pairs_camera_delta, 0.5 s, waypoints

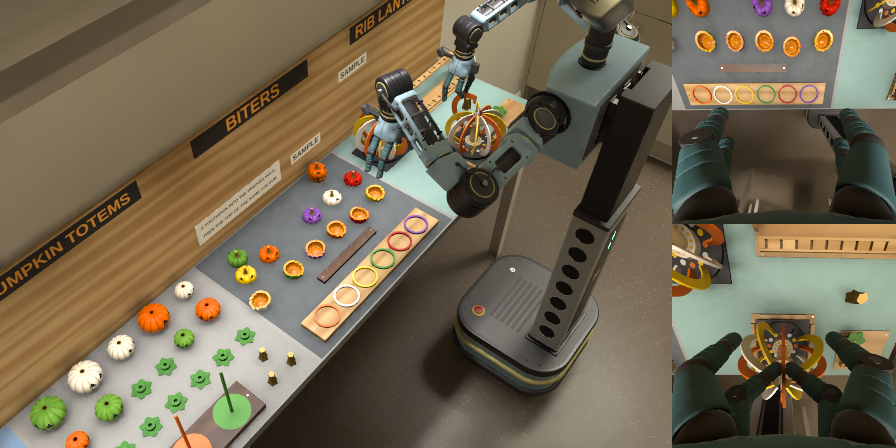R 385 -418 2113, 2 65 76, 62 -61 50, 87, tips 19 -52 131, 19 51 131, -19 8 130, -19 -9 129. L 137 -172 1714, 2 66 75, 64 -58 49, 112, tips 19 66 131, 19 -66 131, -19 -66 131, -19 66 131. Base. Camera 1514, -2 -66 -75

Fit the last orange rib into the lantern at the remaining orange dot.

R: position x=+0 y=+27 z=+29 rotation rx=-0.1 ry=+0.6 rz=+1.1 grip=-1 index index_x=+0 index_y=+0 index_z=+0 middle middle_x=+0 middle_y=-5 middle_z=-2 ring ring_x=+0 ring_y=+5 ring_z=-2 | L: position x=+0 y=+0 z=+0 | base forward=+0 left=+0 turn_left=+0.0
